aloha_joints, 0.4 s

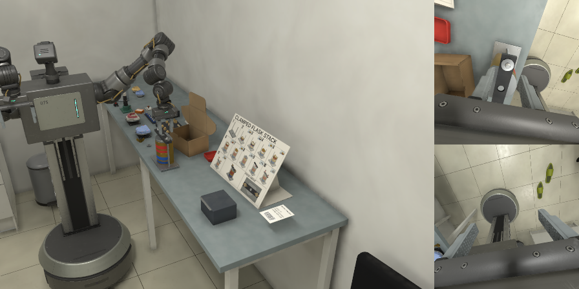R joints 142 31 -89 126 -84 53 -171, 349 -182 348, -1 0 -100, 0 -100 0, 110. L joints -23 135 20 117 -61 31 -37, 431 435 208, -1 0 -100, 1 -100 0, 45. Torso joints 699. Base. Camera 2098 -125 1039, -79 40 -46, 45 89 -1
[-0.396, 2.352, 0.358, 2.046, -1.062, 0.544, -0.637, 0.41, 2.486, 0.533, -1.552, 2.193, -1.465, 0.920, -2.990, 1.00, 0.699, 0.000, 0.000, 0.000]

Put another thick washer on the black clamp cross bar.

[-0.396, 2.351, 0.358, 2.046, -1.062, 0.543, -0.637, 0.41, 2.486, 0.532, -1.552, 2.193, -1.465, 0.919, -2.990, 1.00, 0.699, -0.088, 0.000, 0.001]
